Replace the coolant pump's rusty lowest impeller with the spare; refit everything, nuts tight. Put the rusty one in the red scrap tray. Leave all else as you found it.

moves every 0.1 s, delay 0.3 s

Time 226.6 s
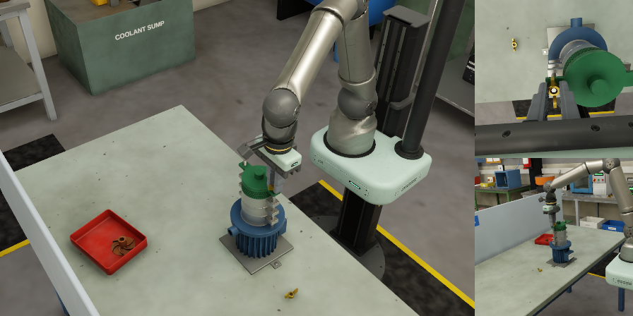C542 R524712458500600500439500579014e566627533

R500500500
R505501499
R512501497
R518501496
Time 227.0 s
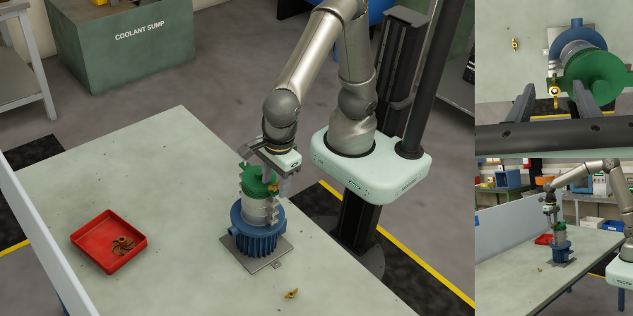C542 R524712458500600500439500579050e566627533

R520500497
R516499493
R511500488
R504501482
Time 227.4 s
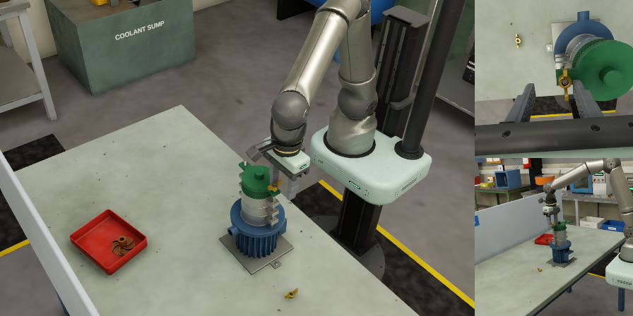C542 R530713456500600500439500579050e569626534

R496500480
R486500483
R481500489
R480500498
